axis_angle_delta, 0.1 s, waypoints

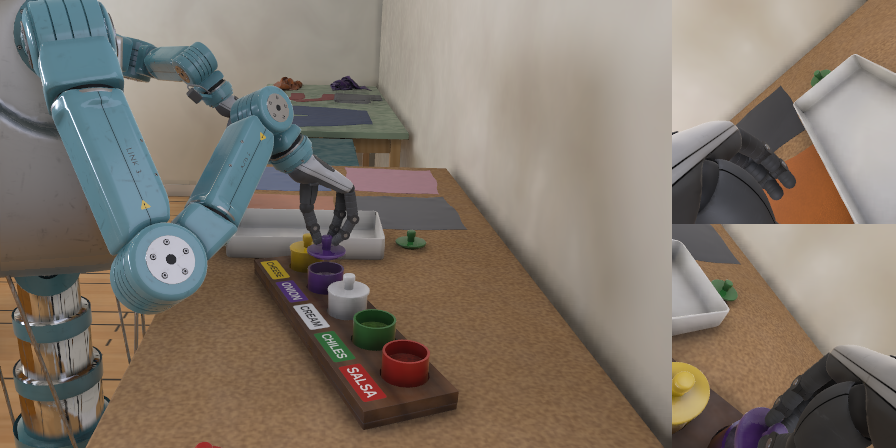R 399 -255 114, 0 0 -100, 99 -14 0, 9, tips 15 34 125, 21 56 126, 4 59 126. L 413 145 142, 0 0 -100, -96 29 0, 36, tips 15 -22 124, 21 -72 125, 4 -72 125. Base. Camera -26 -1120 458, 43 84 -32, 89 -45 3

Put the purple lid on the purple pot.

right position: 0.0 0.0 -0.6; gripper: 0.0; thumb: 0.0 1.0 -0.3; index: 0.0 -0.5 -0.2; middle: 0.0 -0.6 -0.3
left position: 0.0 -0.1 0.0; gripper: 3.5; thumb: 0.0 -0.1 0.0; middle: 0.0 0.2 0.0
base: 0.0 0.0 0.0
